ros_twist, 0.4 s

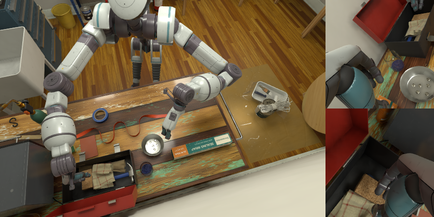R 968 -200 136, -14 41 -90, 33 -84 -43, 20, tips 21 38 153, 30 78 154, 6 79 154. L 683 254 241, 6 2 -100, -94 34 -5, 39, tips 21 -28 153, 30 -88 154, 6 -88 155. Base. Camera 1024 243 1192, -44 -4 -90, -9 100 0

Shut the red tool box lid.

right_twist: {linear: {x: -0.017, y: -0.007, z: 0.089}, angular: {x: -0.41, y: -0.18, z: 0.15}}
right_gripper: {position: 0.020}
right_thumb: {thumb_x: 0.000, thumb_y: 0.000, thumb_z: 0.000}
right_index: {index_x: 0.000, index_y: 0.000, index_z: 0.000}
right_middle: {middle_x: 0.000, middle_y: 0.000, middle_z: 0.000}
left_twist: {linear: {x: 0.000, y: 0.000, z: 0.000}, angular: {x: 0.00, y: 0.00, z: 0.00}}
left_gripper: {position: 0.039}
left_thumb: {thumb_x: 0.000, thumb_y: 0.000, thumb_z: 0.000}
left_index: {index_x: 0.000, index_y: 0.000, index_z: 0.000}
left_middle: {middle_x: 0.000, middle_y: 0.000, middle_z: 0.000}
cmd_vel: {linear: {x: 0.000, y: 0.000}, angular: {z: 0.000}}
